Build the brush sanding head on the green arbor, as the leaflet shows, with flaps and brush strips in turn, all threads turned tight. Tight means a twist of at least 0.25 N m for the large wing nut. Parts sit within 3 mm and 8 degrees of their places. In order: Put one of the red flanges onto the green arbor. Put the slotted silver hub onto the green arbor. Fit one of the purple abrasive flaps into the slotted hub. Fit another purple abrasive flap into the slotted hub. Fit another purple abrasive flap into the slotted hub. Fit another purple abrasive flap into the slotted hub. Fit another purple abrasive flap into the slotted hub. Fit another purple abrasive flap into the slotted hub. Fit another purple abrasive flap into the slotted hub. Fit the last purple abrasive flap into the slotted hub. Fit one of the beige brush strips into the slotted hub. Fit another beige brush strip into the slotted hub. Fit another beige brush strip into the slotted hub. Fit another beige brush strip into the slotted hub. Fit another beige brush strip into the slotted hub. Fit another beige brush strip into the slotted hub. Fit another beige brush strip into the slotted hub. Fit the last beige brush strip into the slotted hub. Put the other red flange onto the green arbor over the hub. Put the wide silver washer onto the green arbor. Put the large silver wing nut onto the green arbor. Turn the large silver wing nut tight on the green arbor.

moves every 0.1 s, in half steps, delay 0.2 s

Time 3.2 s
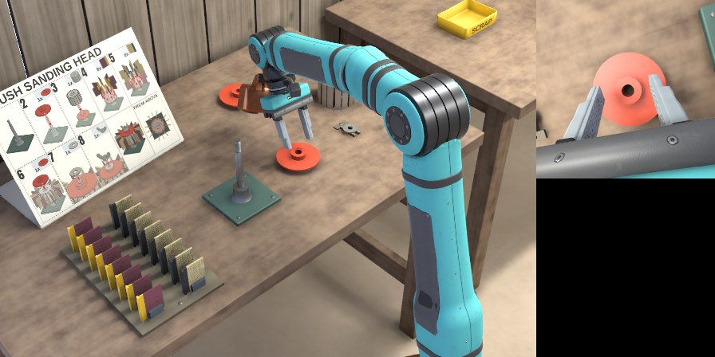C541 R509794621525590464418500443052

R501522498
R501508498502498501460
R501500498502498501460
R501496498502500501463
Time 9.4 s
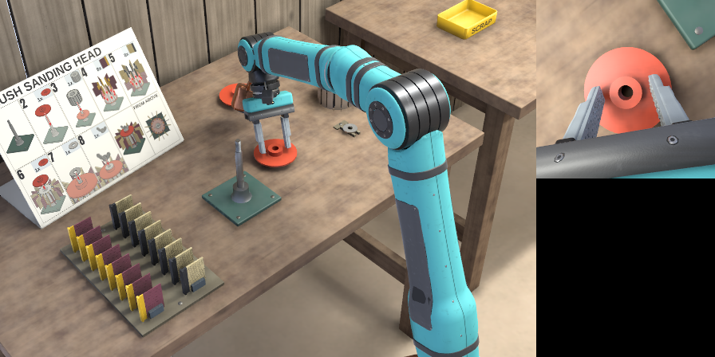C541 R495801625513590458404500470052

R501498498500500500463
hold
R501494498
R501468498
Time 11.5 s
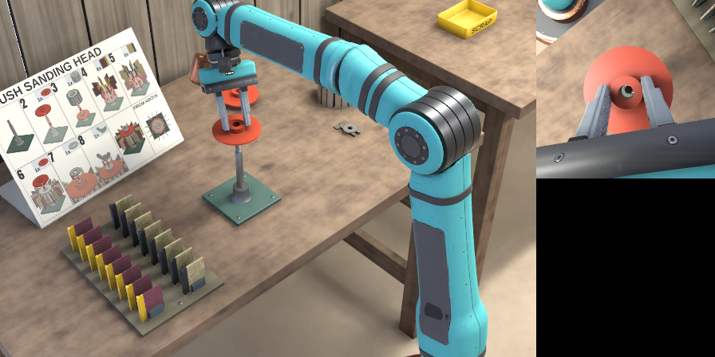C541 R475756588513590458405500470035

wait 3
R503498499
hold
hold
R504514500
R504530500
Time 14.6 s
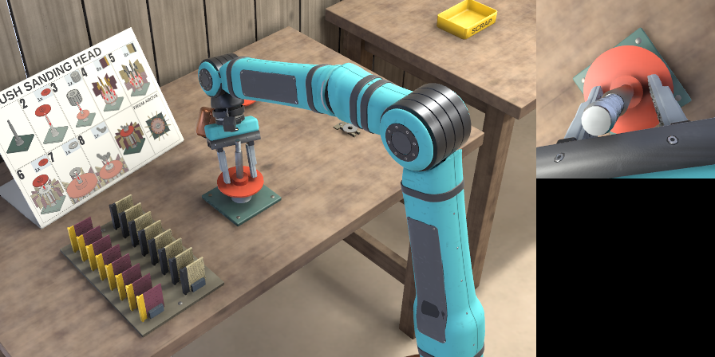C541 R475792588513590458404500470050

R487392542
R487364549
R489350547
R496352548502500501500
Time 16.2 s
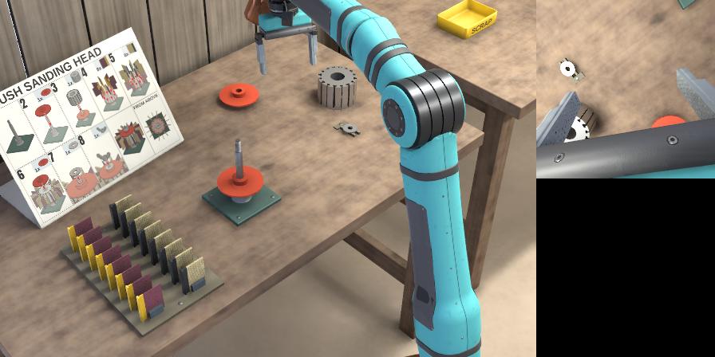C541 R506758648505598480404499471110

R608564631522500505500
R604572625522500505500
R593586611520500504500
R577592592516500502500
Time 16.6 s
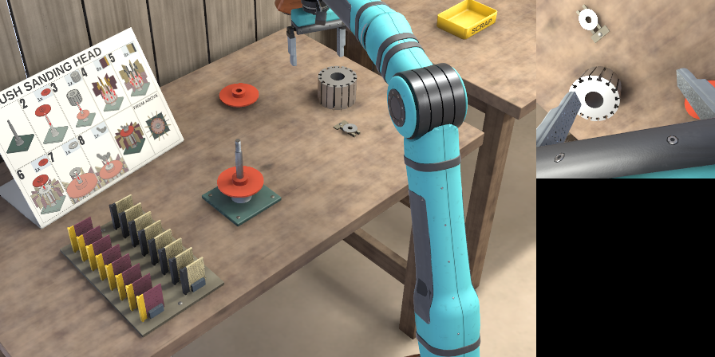C541 R524767670502600491405499470110

R549584559512500503500
R526566530
R508538507
hold
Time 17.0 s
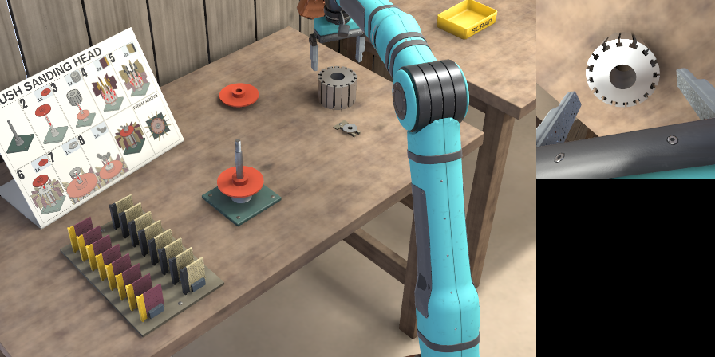C541 R536782685500600499404499470110

R501504498
hold
hold
hold
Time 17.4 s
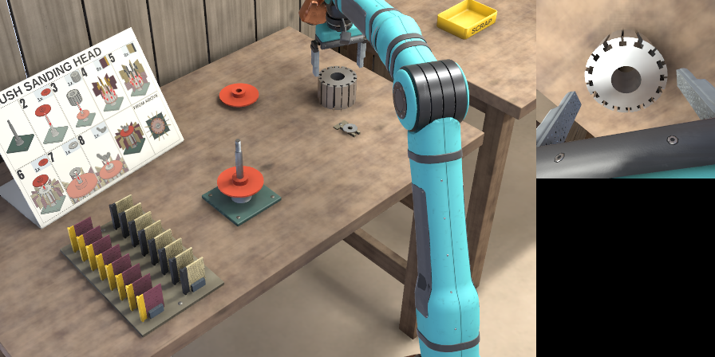C541 R537785685500600500405500470110

hold
hold
R497496497
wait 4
R500530496
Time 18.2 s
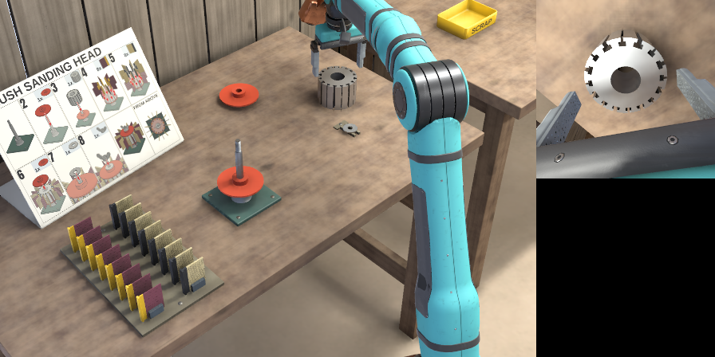C541 R536785685500600500405500470110

R500560496
R500570496
R499554497
R499526497
R499510497500500500460
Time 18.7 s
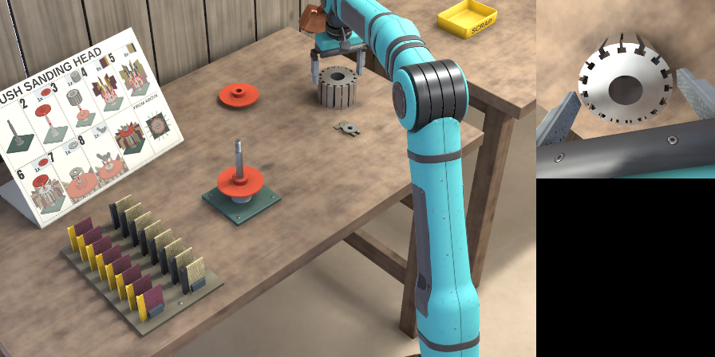C541 R536793685500600500405500470110

R499500497500500500460
R501496498500500500460
R499496497500500500490
R499492497500500500490
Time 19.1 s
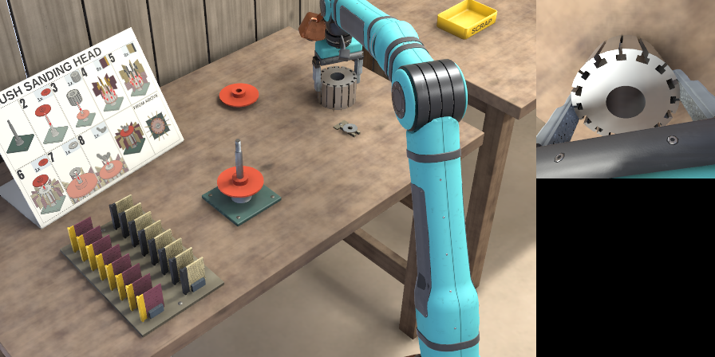C541 R536797685500600500405500470099

R498470495500500500490
R494442489
R478408463500504500500
R459390431503506499500
R438384399503508499500
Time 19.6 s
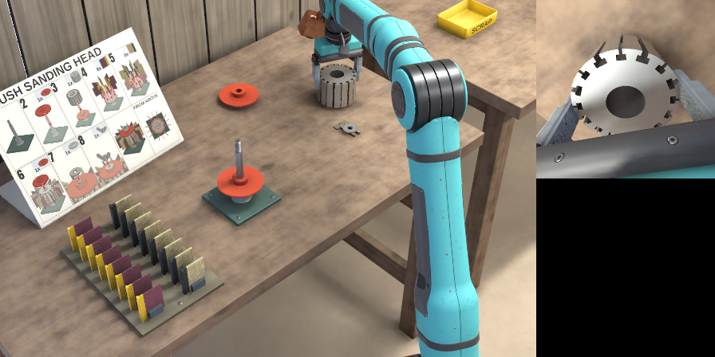C541 R536793684500600499405500470099

R424390380502508501500
R419402372500510500500
R418414369500510500500
R415422366500510500500
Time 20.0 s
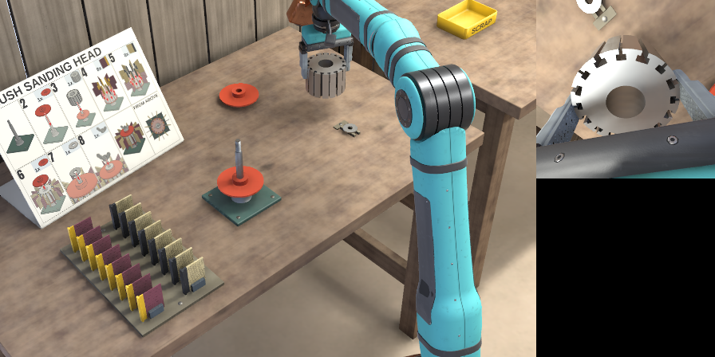C541 R526776668500600500403500475099

R413426363500508500500
R412428360499508502500
R412432360500510500500
R412436360500510500500
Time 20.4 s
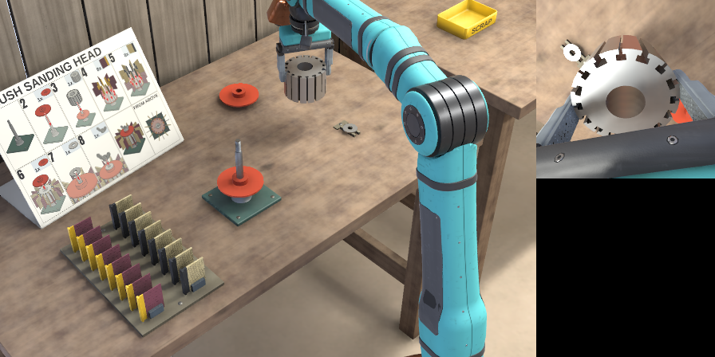C541 R512764647500600500402500480099

R411438360500510500500
R411442360499510502500
R409446359499510502500
R411452358500510500500
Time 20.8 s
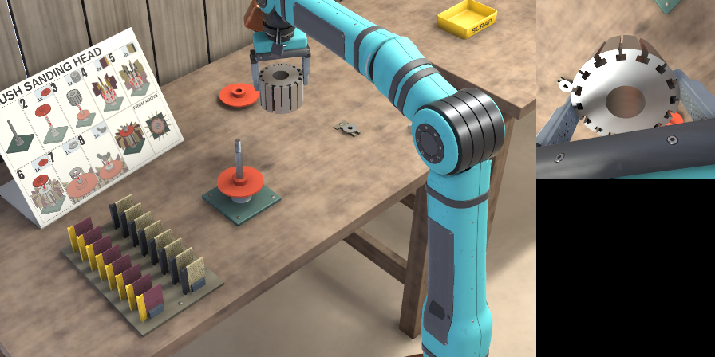C541 R497755624501600500401501486099

R411458358500508500500
R420472372500506500500
R433486395499504502500
R457506431
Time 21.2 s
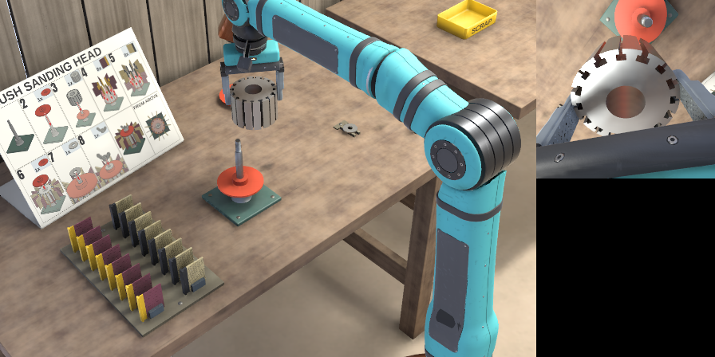C541 R482748600501600501400501491099

R478518463
R495516487
hold
hold
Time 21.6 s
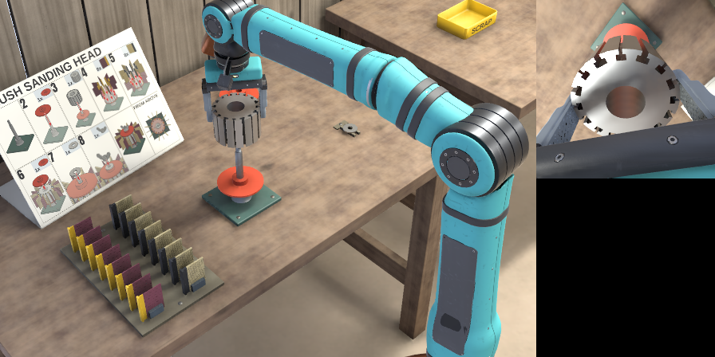C541 R475750589500600500400500493099

hold
hold
hold
hold
R504492500
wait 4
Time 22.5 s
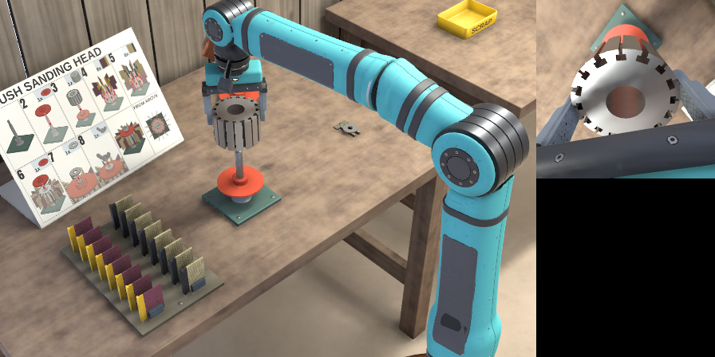C541 R475751589500600500400500493099

R501512498500502500500
R501538498
R500572500497500503500
R502592501493500506500
R506602502490500509500
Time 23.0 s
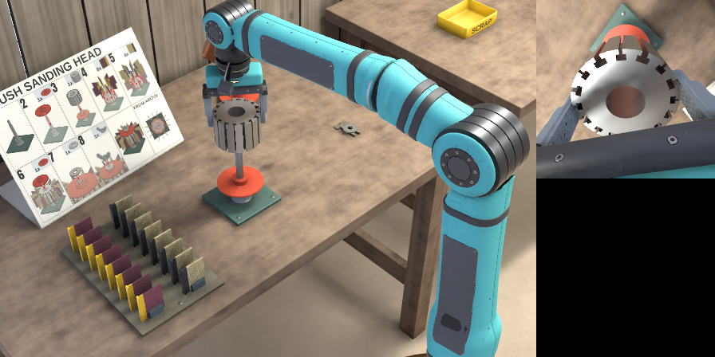C541 R475754589500600500400500493099

R509598504490500509500
R509576504490500509500
R507550505
R506524502
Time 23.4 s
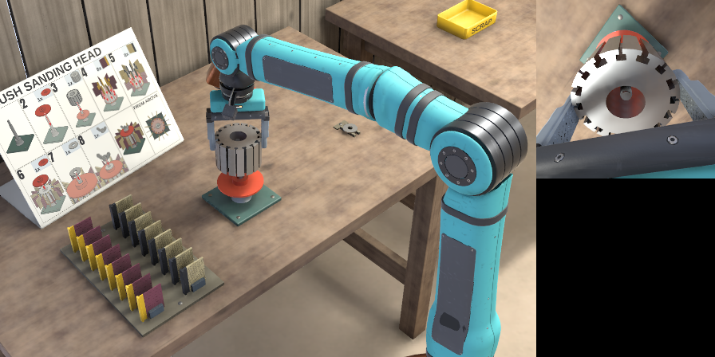C541 R475772589496600495400496493099

R503508499499500502500
R502500496
R498496495
R496494494503500499500
